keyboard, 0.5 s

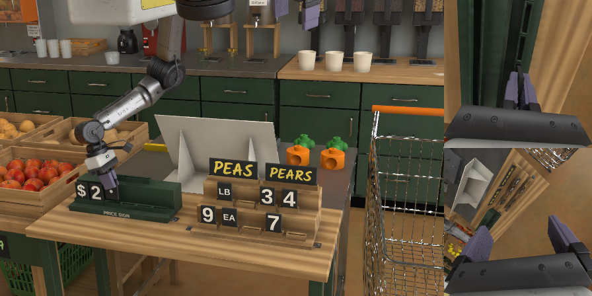R 160 121 1206, 7 96 27, 52 19 -83, 94. L -363 644 1500, 31 95 -10, -31 0 -95, 6. Camera 741, -1 34 94, 100 3 0

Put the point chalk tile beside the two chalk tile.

L> f8 x6
